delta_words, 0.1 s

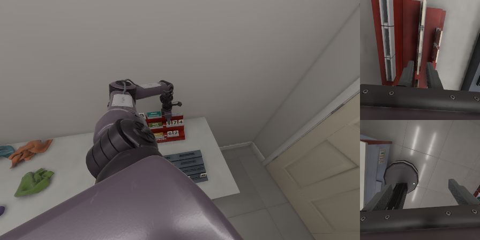R 463 395 -162, 0 100 0, 55 0 -84, 110. L -86 662 619, 0 100 0, 15 0 -99, 24. Base. Head 57 46. Camera 839, 0 73 69, 100 0 0

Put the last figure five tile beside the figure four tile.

R right 0 tipaway 0 L right 9 up 21 near 23 tipaway 0 B500500500 E500500
